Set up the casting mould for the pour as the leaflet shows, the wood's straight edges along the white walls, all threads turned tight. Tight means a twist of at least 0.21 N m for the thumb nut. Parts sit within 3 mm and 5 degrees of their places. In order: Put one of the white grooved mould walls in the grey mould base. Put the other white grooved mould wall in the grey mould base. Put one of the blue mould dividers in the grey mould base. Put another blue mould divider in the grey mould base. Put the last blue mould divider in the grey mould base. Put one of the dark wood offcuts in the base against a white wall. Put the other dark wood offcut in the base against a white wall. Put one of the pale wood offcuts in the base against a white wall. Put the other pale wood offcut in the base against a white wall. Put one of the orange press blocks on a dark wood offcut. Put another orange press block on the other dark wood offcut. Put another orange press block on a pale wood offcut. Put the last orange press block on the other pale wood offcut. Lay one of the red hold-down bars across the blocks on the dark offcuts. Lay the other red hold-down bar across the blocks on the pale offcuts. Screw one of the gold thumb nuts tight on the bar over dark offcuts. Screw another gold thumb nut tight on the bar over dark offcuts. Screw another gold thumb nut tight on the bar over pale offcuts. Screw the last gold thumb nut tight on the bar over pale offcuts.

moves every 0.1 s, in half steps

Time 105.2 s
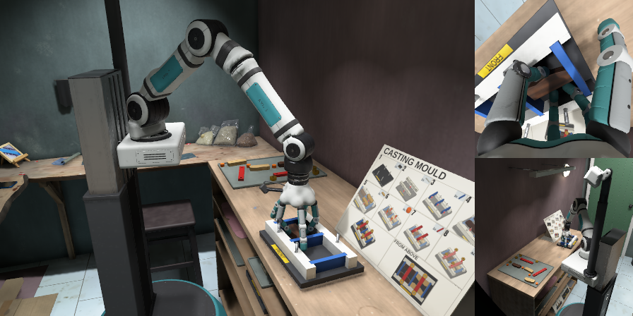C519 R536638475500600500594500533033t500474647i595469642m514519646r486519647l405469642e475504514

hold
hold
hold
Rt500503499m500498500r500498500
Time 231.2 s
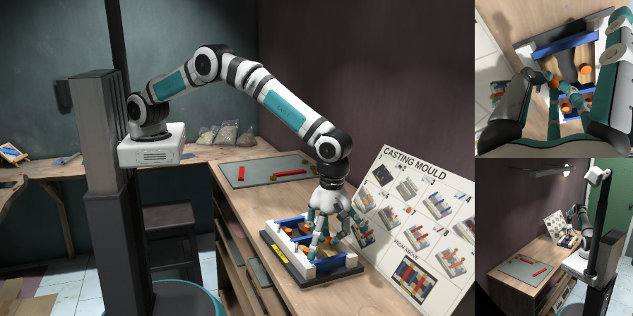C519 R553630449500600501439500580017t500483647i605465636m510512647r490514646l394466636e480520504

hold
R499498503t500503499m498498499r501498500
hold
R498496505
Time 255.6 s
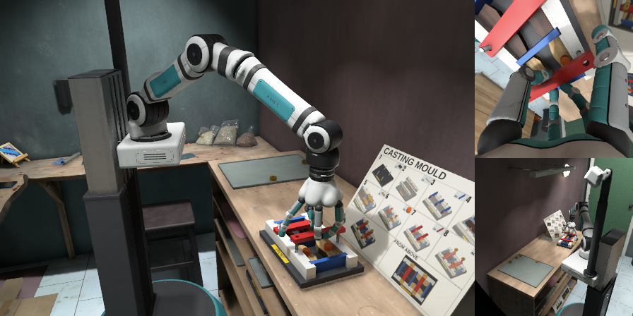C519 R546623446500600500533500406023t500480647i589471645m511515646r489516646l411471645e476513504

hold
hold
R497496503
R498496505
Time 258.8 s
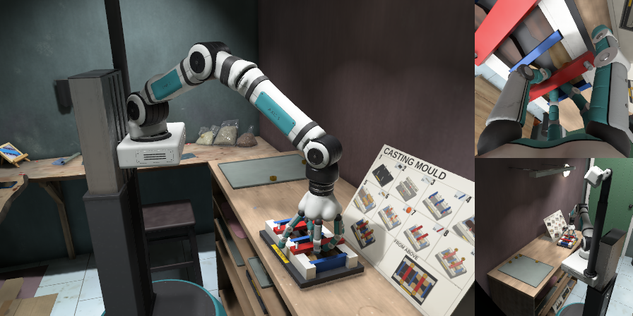C519 R546632446500600503533503406026t500478647i589471645m511517647r488517647l411471645e478519501

Rt500496500m503503500r497503500
hold
Rt500498500i503499499l497499499
Ri513496493r500501500l488496493
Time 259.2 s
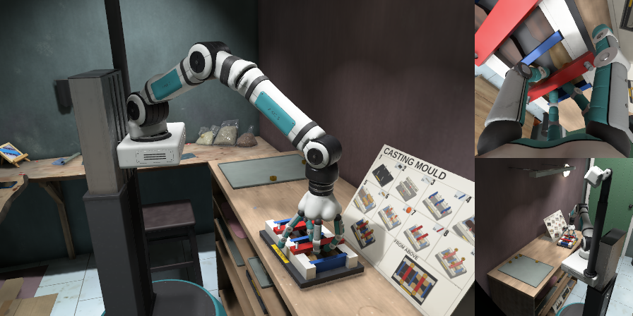C519 R546632446500600503533503406033t500475647i589471645m514520647r485519647l410471645e478518502

Ri516495490l487495492
R498496501i516495489l487496492
Ri512496491l489496492
Ri508497493l490497492
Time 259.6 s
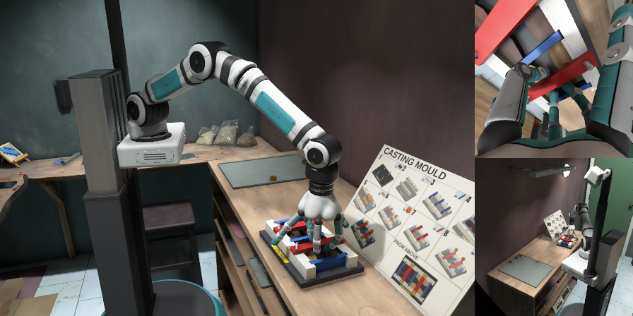C519 R546632446500600503533503406034t500475647i609464632m514520647r486520647l393465634e478518501

R499484503i505499496
R499464503
R498448501i504499497l498499498
R496442501i502499498
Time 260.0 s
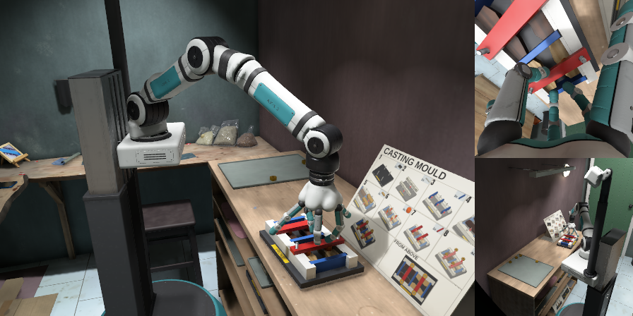C519 R546624446500600503533503406034t500475647i612464630m514520647r486520647l388464630e476515503

R496454501
R498478501
hold
R499498503
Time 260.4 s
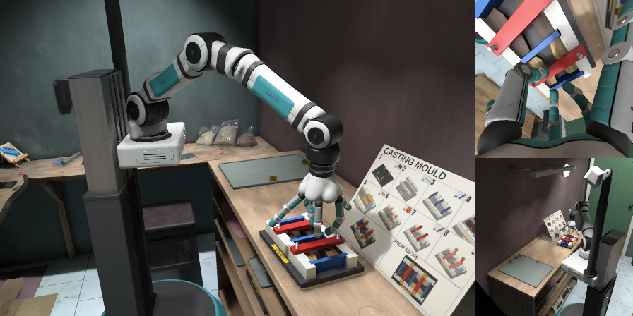C519 R546620446500600503533503406034t500475647i613463629m514520647r486520647l387463629e475513504

hold
Rt500497501i499500501m502502501r498503501l501500501
Rt500482505i492502506m511515505r489515505l507502506
Rt500462505i483506512m525534505r475534505l517506512
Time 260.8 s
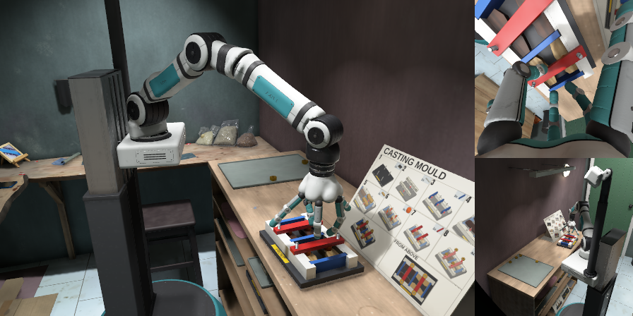C519 R546620446500600503533503406044t500469649i611464631m517524649r483524648l389464631e475512504

Rt500449500i477508514m533545499r467545500l523508515
Rt500455495i481506511m528539494r472538495l520507511
Rt500472494
Rt500486496r493510496l506502503
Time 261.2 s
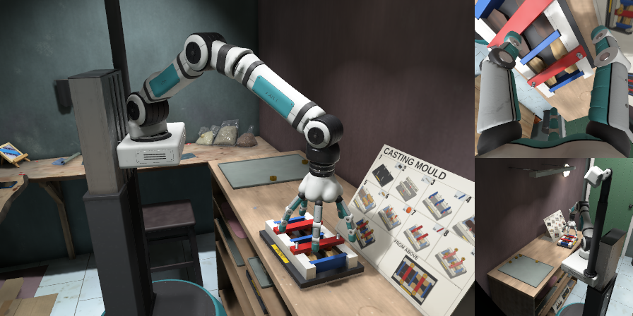C519 R546620446500600503533503406158t500412647i587471646m551571647r449570648l413472646e475513504

Ri498501501
Rm501501500
Rt500501500
R496490514t500507500i496501500m498496500r502498500l504501500
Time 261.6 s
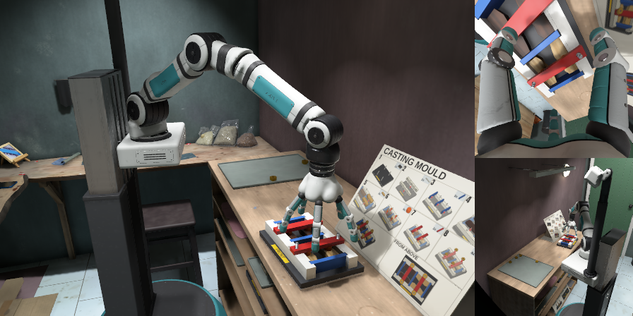C519 R545620447500600503533503406158t500410646i586472647m553573647r448572647l415472647e475513504

R493476539500498500500t500506500i495502500m497496500r503496500l505501500
R489468572500484500500t500507500i493502500m496494500r504494500l507502500
R488474602500462500500t500508500i492503500m495494500r505493500l508503500
R485484618500446500500t500510500i491503500m494492500r506492500l509503500
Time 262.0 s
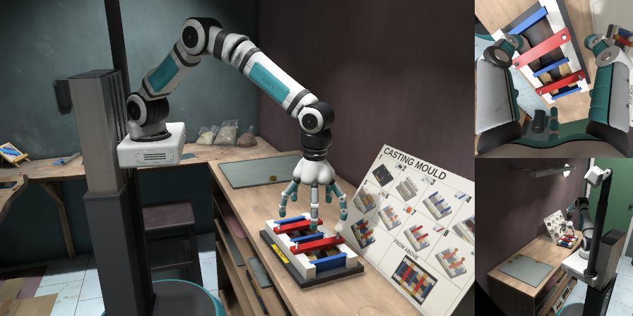C519 R544615461500600503546502411147t500419647i578475647m548566647r452566647l423475647e472502512

R483492625500436500500t500508500i490503500m494491500r506492500l510503500
R481496626500428500500t500506500i490503500m494491500r506491500l510503500
R483498625500422500500t500505500i496501500m498497500r505493500l504501500
R483500625500416500500t500506500i496501500m497497500r505492500l504501500
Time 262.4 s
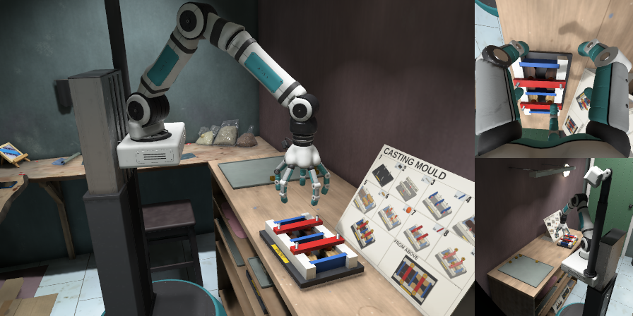C519 R541614492499600501589501455123t500429647i567478647m541556647r460555647l434478647e468492526

R483504625500414500500t500507500i496501500m497497500r502497500l504501500
R482506623500412500500t500508500i493502500m496494500r503496500l507502500
R482508623500408500500t500508500i491503500m495492500r503497500l509503500
R482510623502406499500t500507500i490504500m494491500r504494500l510504500
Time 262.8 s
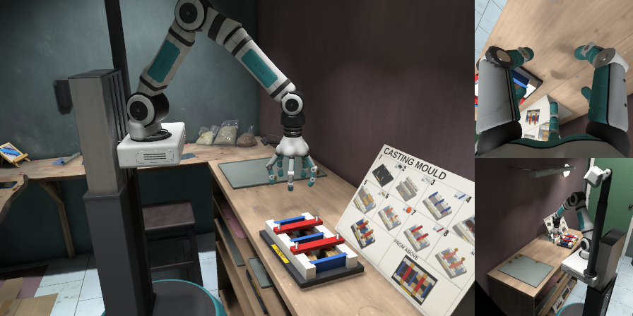C519 R538616519499600499597501523107t500439647i559481647m537550647r464550647l442481647e465486538

R482512623502406499500t500506500i489504500m493491500r505493500l511504500
R482514623502408499500t500506500i489504500m493491500r506491500l511504500
R484516621502410499500t500506500i490503500m497496500r507491500l505502500
R484518621502412499500t500507500i490503500m497496500r507491500l505501500
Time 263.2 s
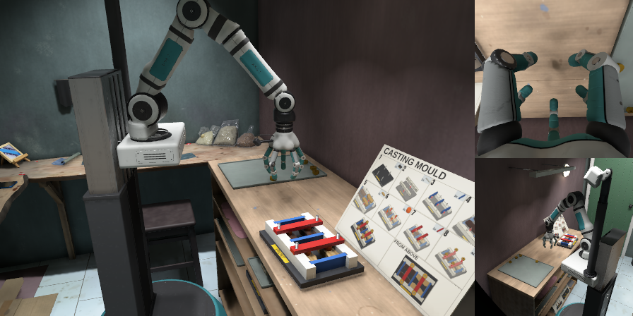C519 R535620546500600499560501580087t500446647i546485647m530541647r471540647l452485647e464484549

R484520621500414500500t500509500i495502500m497496500r503496500l505502500
R483526619502418499500t500510500i495502500m495493500r503495500l508503500
R483530619503424501500t500511500i495502500m494492500r503495500l510503500
R483538612503430501500t500511500i492502500m493491500r505493500l511503500
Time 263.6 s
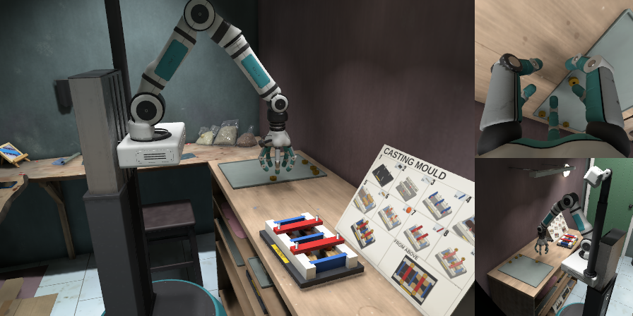C519 R532626573500600499502501600068t500459647i540487647m525534647r475534647l461487647e466485560

R484544605502436499500i495501500m493491500r506492500l507502500
R489550582502450499500t500505500i493502500m493491500r507491500l506502500
R492552550502472499500t500506500i492503500m496495500r504495500l506502500
R495540521502488499500t500505500i495502500m497495500r504495500l506502500
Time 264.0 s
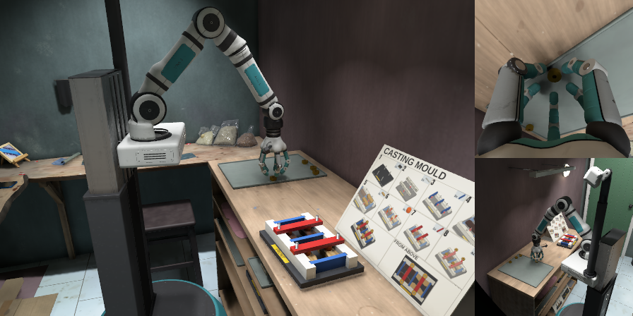C519 R530636589500600499472501596049t500466647i533489647m518526647r481526647l468489647e472492570

R498516505t500505500i494502500r503496500l506502500
Rt500503499i496501498m497495498r503495498l504502498
Rt500506497i491503496m494492496r506492496l509503496
R499498498t500501500i499500500m499499500r501499500l501500500
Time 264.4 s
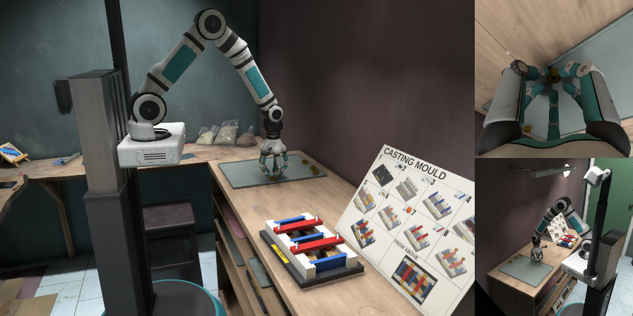C519 R530638589500600500470500595033t500473645i524492645m514519645r486519645l476492645e473493571

Rt500502499i497501499m498498499r502497499l504501499
Rt500504499i494502498m497496498r503495498l506502498
R498498494t500500501i501500501m502503501r498503501l498499501
Ri503499502
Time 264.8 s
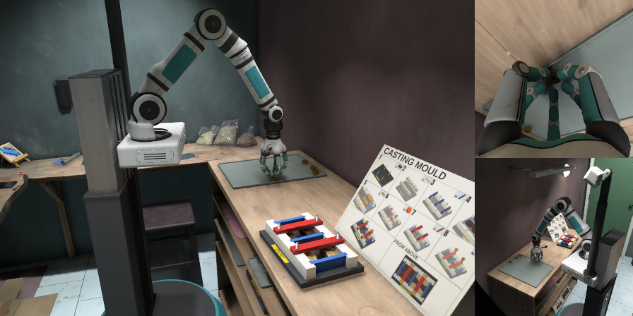C519 R530638589500600500470500595032t500475646i523493645m514519645r486519645l478493645e473493571

hold
R499498498
Rt500499500
R499500498
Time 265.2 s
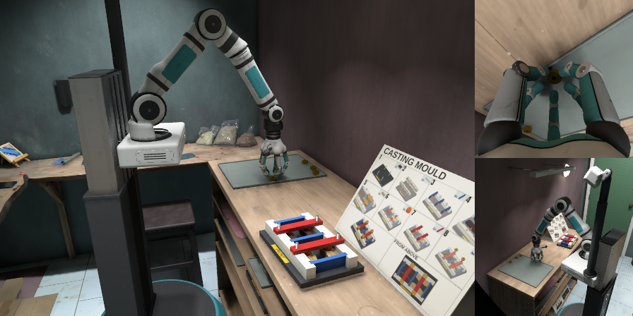C519 R530638589500600500470500595039t500473647i526492646m516522646r484522647l474491646e473493570

R497504499
R498508501502500499500
R498514501
R497518499
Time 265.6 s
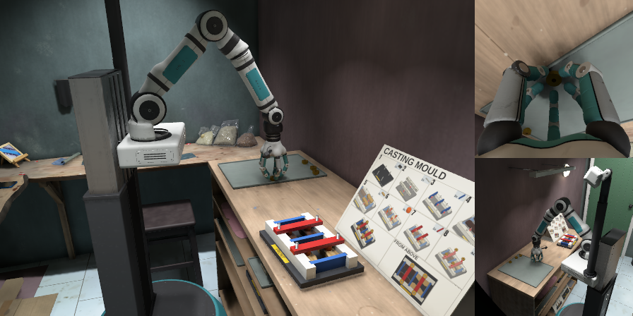C519 R530641589500600500470500596039t500472646i526492646m516522646r484522647l474491646e474494571

R496512506
R495504515
R493498517
R492498518
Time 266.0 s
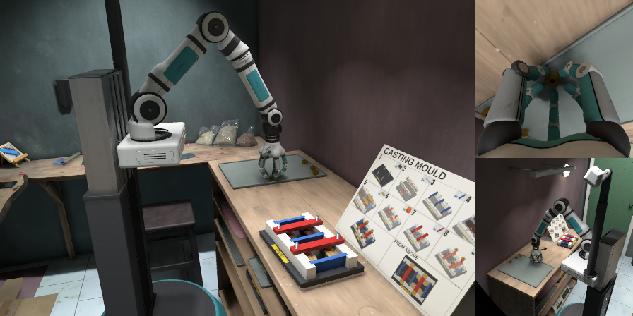C519 R529642593500600500470500596039t500472647i526492646m516522646r484522647l474491646e475495573

R492498518
R493498515
R499502503
R501506491
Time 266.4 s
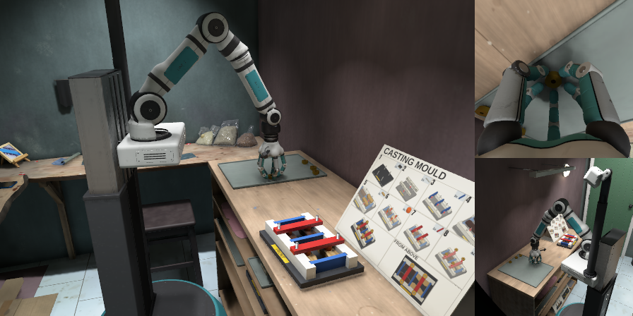C519 R528643595500600500470500595039t500472647i526492646m516522646r484522647l474491646e475496574

R500504489
hold
hold
Rt500502500i499500500m499499500r501499500l501501500
